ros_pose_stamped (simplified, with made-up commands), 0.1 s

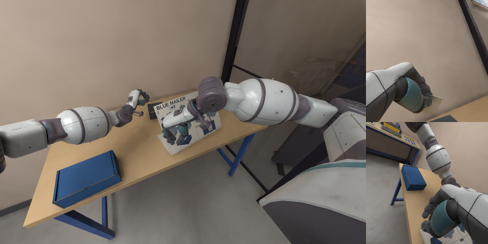R 461 -161 235, -1 0 -100, 64 77 -1, 7, tips 21 44 153, 30 71 154, 6 72 154. L 914 -136 188, 52 -64 -57, -68 10 -73, 0, tips 21 -51 152, 30 -65 154, 7 -74 154. Base. Head -25 42. Camera 123 -37 662, 67 -31 -67, -42 -91 0
right_pose: {position: {x: 0.4613, y: -0.1613, z: 0.2350}, orientation: {x: -0.342, y: -0.940, z: 0.003, w: 0.004}}
right_gripper: {position: 0.0065}
right_thumb: {thumb_x: 0.0213, thumb_y: 0.0445, thumb_z: 0.1529}
right_index: {index_x: 0.0301, index_y: 0.0712, index_z: 0.1543}
right_middle: {middle_x: 0.0060, middle_y: 0.0716, middle_z: 0.1542}
left_pose: {position: {x: 0.9145, y: -0.1358, z: 0.1875}, orientation: {x: -0.488, y: 0.739, z: -0.462, w: 0.049}}
left_gripper: {position: 0.0000}
left_thumb: {thumb_x: 0.0209, thumb_y: -0.0509, thumb_z: 0.1523}
left_index: {index_x: 0.0303, index_y: -0.0651, index_z: 0.1544}
left_middle: {middle_x: 0.0065, middle_y: -0.0735, middle_z: 0.1536}
base: {forward: 0.0000, left: 0.0000, turn_left: 0.000}
head: {pan: -0.436, tilt: 0.732}

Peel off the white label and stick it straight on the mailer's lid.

right_pose: {position: {x: 0.4605, y: -0.1600, z: 0.2355}, orientation: {x: -0.342, y: -0.940, z: 0.004, w: 0.003}}
right_gripper: {position: 0.0066}
right_thumb: {thumb_x: 0.0214, thumb_y: 0.0452, thumb_z: 0.1530}
right_middle: {middle_x: 0.0055, middle_y: 0.0716, middle_z: 0.1543}
left_pose: {position: {x: 0.9071, y: -0.0879, z: 0.2085}, orientation: {x: -0.488, y: 0.739, z: -0.463, w: 0.048}}
left_thumb: {thumb_x: 0.0229, thumb_y: -0.0562, thumb_z: 0.1513}
left_index: {index_x: 0.0300, index_y: -0.0610, index_z: 0.1530}
left_middle: {middle_x: 0.0066, middle_y: -0.0732, middle_z: 0.1535}
